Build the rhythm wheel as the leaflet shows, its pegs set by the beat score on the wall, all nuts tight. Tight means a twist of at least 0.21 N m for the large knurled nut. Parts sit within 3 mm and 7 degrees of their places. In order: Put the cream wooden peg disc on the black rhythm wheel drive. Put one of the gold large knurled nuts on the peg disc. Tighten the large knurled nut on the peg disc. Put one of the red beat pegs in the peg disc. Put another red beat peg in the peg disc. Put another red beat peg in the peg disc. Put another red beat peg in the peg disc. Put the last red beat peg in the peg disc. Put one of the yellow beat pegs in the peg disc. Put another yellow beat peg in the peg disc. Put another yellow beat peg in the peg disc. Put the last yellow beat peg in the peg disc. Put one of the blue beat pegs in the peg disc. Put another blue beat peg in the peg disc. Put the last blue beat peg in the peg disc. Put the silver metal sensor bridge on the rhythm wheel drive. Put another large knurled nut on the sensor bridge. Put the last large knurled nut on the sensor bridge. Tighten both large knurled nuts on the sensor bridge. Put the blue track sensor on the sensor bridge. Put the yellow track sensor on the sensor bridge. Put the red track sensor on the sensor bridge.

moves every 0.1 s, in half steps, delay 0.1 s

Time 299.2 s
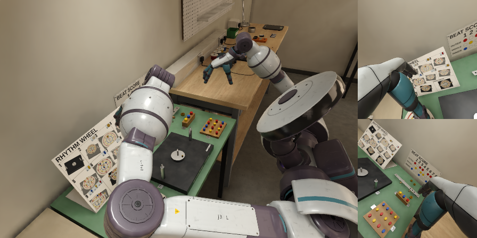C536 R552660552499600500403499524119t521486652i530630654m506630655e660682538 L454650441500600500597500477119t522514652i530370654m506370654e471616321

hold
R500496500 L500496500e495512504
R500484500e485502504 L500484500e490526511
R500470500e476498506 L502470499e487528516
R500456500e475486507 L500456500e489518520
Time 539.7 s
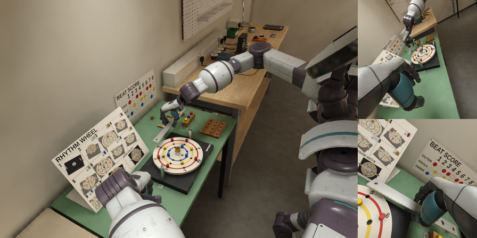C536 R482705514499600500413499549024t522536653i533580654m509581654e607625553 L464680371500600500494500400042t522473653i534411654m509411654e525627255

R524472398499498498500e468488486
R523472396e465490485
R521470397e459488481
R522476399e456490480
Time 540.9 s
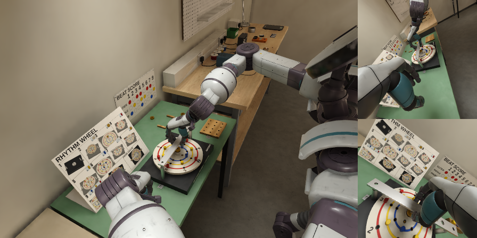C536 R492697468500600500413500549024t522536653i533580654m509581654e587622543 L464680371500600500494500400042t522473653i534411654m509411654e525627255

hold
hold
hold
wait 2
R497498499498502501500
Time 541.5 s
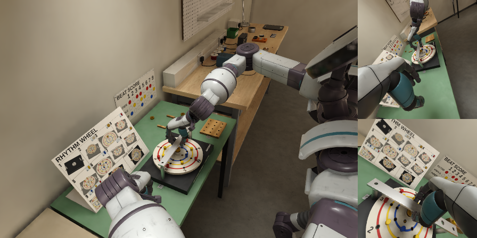C536 R492698468500600500413500549024t522536653i533580654m509581654e587622543 L464680371500600500494500400042t522473653i534411654m509411654e525627255

R497500497496502502500
R497500497498502501500
hold
R500500500
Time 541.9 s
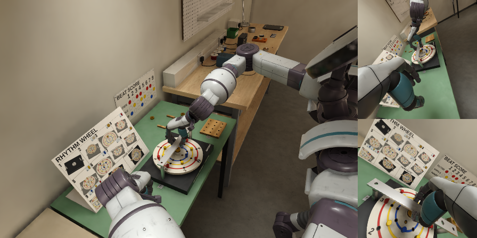C536 R491698467499600499413500550024t522536653i533580654m509581654e587623543 L464680371500600500494500400042t522473653i534411654m509411654e525627255

R500502500
R500504500
R500504500
R500506500
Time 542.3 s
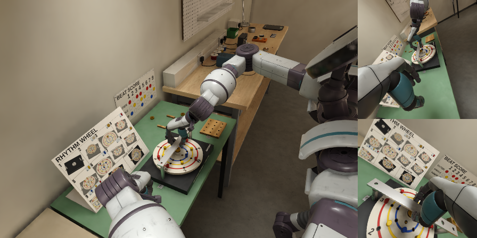C536 R491699467499600499413500550024t522536653i533580654m509581654e587623543 L464680371500600500494500400042t522473653i534411654m509411654e525627255

R500504500
R500504500
hold
R500502500
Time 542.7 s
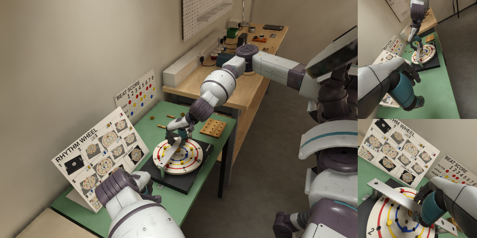C536 R491700467499600499413500550024t522536653i533580654m509581654e587624543 L464680371500600500494500400042t522473653i534411654m509411654e525627255

hold
hold
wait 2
R500504500
R500510500t502528490
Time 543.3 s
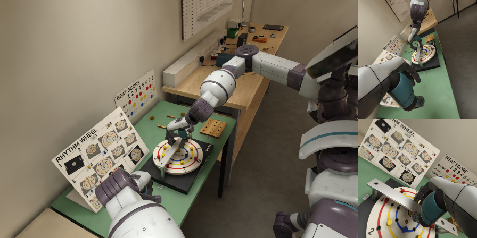C536 R491700467499600499413500550024t522536653i533580654m509581654e587625543 L464680371500600500494500400042t522473653i534411654m509411654e525627255

R502514499
R502514499
R500510500
R500506500
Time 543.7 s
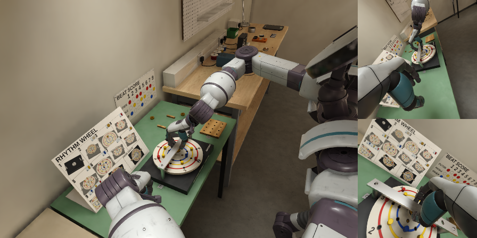C536 R492703467500600499413500550024t522536653i533580654m509581654e587626543 L464680371500600500494500400042t522473653i534411654m509411654e525627255

R500502500
hold
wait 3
R500500500t501515496i499492498m499492497
Rt500501500i500499500m500499500
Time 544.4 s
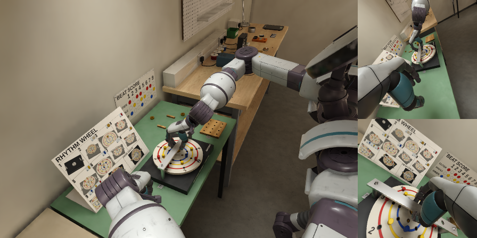C536 R491704467499600499413500550024t522536653i533580654m509581654e587627543 L464680371500600500494500400042t522473653i534411654m509411654e525627255

Rt500499500i500501500m500501500
hold
Rt500500499i500501500m500501500
Ri500501500m500501500
Rt500496500i500505500m500505500
Rt500493501i500507500m500507500
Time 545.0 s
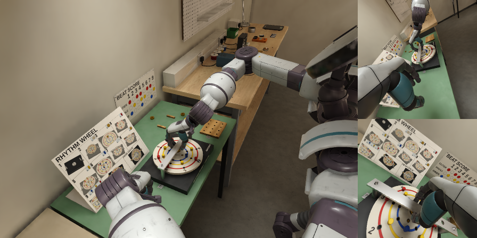C536 R491704467499600499413500550029t522533652i533583655m509583654e587627543 L464680371500600500494500400042t522473653i534411654m509411654e525627255

Ri500505500m500505500
Rt500497500m500502500
hold
R500498500
R500496500
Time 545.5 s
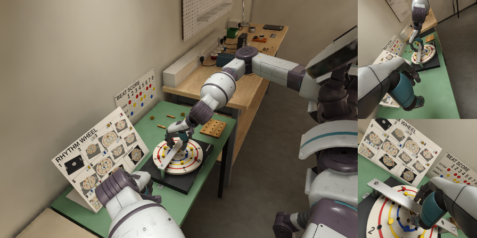C536 R492704467499600499413500550041t521528653i533588655m509589654e587627543 L464680371500600500494500400042t522473653i534411654m509411654e525627255

R500494500
R500488500
R500478500e501482502
R496472511
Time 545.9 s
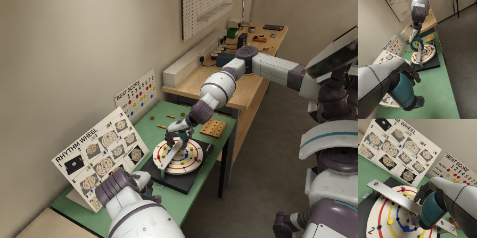C536 R492703467499600499413500550040t521528653i533588655m509589654e587626543 L464680371500600500494500400042t522473653i534411654m509411654e525627255

R487472532
R476478556500504500500
R468488577500506500500e526490515
R463498590500508500500e526492515
